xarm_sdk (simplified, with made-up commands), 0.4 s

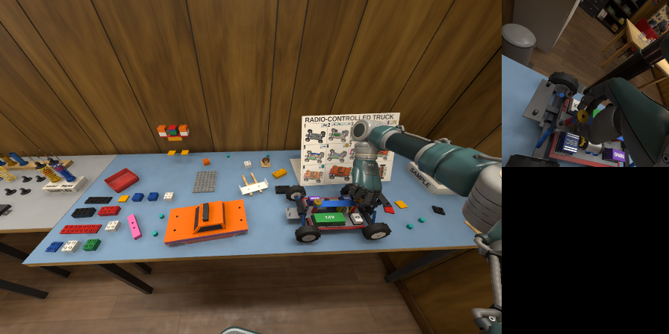R 546 -271 933, -3 0 -100, -100 -8 3, 18, tips 15 31 124, 24 63 126, 6 63 126, -10 40 65, -21 39 59. Base. Camera 136 14 1392, 72 16 -67, 21 -98 0
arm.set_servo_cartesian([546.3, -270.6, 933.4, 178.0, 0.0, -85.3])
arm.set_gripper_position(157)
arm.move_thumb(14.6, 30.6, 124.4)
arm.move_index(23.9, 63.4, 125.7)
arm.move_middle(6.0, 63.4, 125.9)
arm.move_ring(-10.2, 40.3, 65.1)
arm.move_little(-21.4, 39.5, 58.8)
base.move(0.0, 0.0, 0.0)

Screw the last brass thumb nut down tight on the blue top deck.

arm.set_servo_cartesian([545.5, -271.1, 933.3, 178.2, 0.0, -129.7])
arm.set_gripper_position(18)
arm.move_thumb(16.7, 43.0, 120.4)
arm.move_index(23.1, 57.2, 123.4)
arm.move_middle(6.0, 54.9, 122.4)
arm.move_ring(-10.2, 40.2, 61.0)
arm.move_little(-20.1, 40.0, 54.8)
